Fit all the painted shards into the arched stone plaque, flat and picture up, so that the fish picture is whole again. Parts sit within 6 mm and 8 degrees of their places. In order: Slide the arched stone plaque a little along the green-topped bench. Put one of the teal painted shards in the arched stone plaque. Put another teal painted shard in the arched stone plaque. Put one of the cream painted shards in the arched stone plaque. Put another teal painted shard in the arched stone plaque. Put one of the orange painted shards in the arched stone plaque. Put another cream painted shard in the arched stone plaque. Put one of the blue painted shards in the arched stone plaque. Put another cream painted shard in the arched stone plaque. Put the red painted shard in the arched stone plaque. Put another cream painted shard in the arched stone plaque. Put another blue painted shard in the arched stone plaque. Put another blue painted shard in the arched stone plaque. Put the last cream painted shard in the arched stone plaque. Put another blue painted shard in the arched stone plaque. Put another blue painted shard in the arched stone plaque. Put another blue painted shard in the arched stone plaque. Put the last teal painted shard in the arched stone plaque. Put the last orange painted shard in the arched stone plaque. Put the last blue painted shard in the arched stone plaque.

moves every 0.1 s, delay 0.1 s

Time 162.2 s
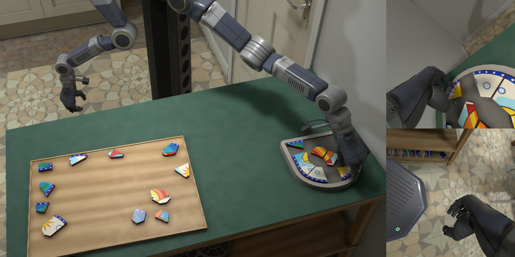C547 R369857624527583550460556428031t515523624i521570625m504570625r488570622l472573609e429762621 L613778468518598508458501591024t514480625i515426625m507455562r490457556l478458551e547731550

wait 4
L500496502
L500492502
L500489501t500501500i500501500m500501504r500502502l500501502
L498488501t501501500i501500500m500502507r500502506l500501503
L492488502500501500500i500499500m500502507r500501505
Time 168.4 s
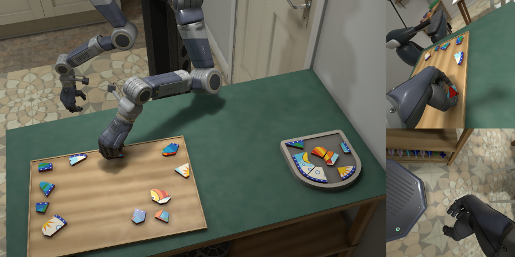C547 R369857624527583550460556428031t515523624i521570625m504570625r488570622l472573609e429762621 L431782489500600500571500570014t515473624i515431625m506457572r490460564l479461557e506762552

Lt500495499i501505499m500500497r500500497l501499498
Lt500497499i501504499m500500497r500500497l500500498
Lm500500497r500499498l500500498
Lm500499498
hold
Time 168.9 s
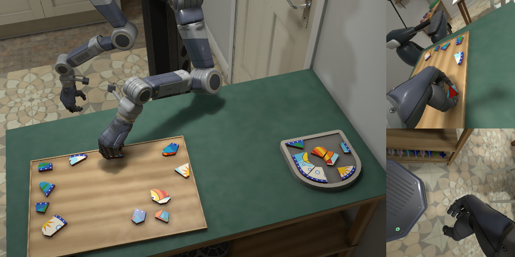C547 R369857624527583550460556428031t515523624i521570625m504570625r488570622l472573609e429762621 L431782490500600500571501570015t515474624i515431625m506456567r490459560l479460554e506762552

hold
L500494501
L500489501
L500484501
L501482501
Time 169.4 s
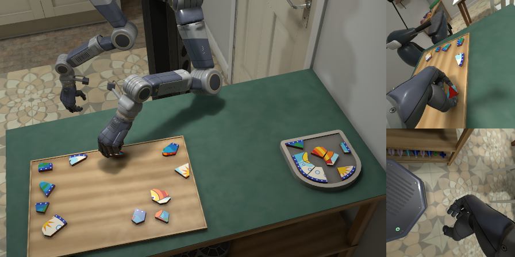C547 R369857624527583550460556428031t515523624i521570625m504570625r488570622l472573609e429762621 L431779490500600500571501570016t515474624i516431625m506456566r490459559l479460553e506761551

L507482500500498500500
L516484499500496500500
L531489497500492500500
L545494495500488500500
L555496494500486500500
